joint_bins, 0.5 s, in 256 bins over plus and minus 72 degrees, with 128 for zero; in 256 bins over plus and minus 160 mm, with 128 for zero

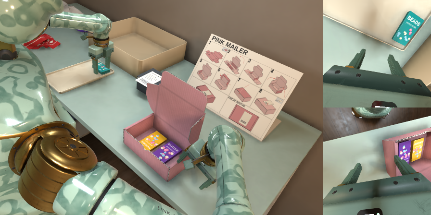R joints 68 58 -66 106 117 -94 64, 465 -236 64, -4 34 -94, -13 93 34, 94. L joints 92 63 -91 85 118 -99 -20, 519 426 77, -2 0 -100, 95 30 -2, 65. Torso joints 275. Base. Camera 9 -545 733, 54 57 -62, 78 -62 10

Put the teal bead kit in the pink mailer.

128 128 128 128 128 128 128 217 122 114 139 69 129 126 66 151 128 128 128 128
